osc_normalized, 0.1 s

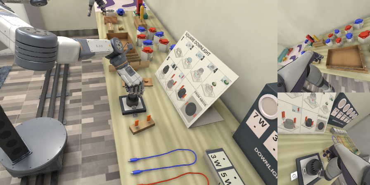R 386 -622 894, 0 0 -100, 15 -99 0, 31, tips 15 15 124, 15 78 125, 7 44 73, -10 41 64, -22 40 57. L 622 -67 1055, 0 0 -100, -100 0 0, 96, tips 15 12 123, 21 -106 124, 4 -106 125, -13 -107 122, -28 -104 102. Base. Camera -83 -1058 1468, 56 49 -67, 68 -73 4

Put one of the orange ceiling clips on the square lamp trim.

[-0.033, -0.120, 0.017, 0.005, 0.003, 0.187, 0.51, 0.001, 0.013, -0.003, 0.003, -0.010, -0.003, 0.000, 0.000, 0.000, 0.000, -0.003, -0.007, 0.000, 0.002, -0.006, 0.000, 0.000, 0.000, 0.000, 0.000, 0.000, -1.00, 0.000, 0.000, 0.000, 0.000, 0.000, 0.000, 0.000, 0.000, 0.000, 0.000, 0.000, 0.000, 0.000, 0.000, 0.000, 0.000, 0.000, 0.000]
